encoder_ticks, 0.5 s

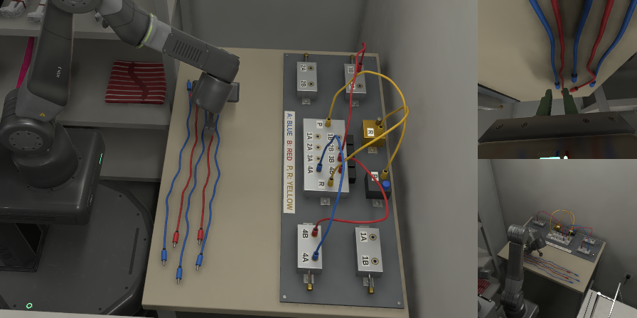R joints -8 33 93 54 59 67, 487 182 839, 2 70 -71, -100 2 0, 20. Torso joints 329. Base. Camera 584 -811 1948, -3 57 -82, 100 5 0
1951,2428,3111,2668,2714,2816,20,329,0,0,2048

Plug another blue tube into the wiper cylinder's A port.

1927,2464,3095,2686,2687,2810,20,329,0,0,2048
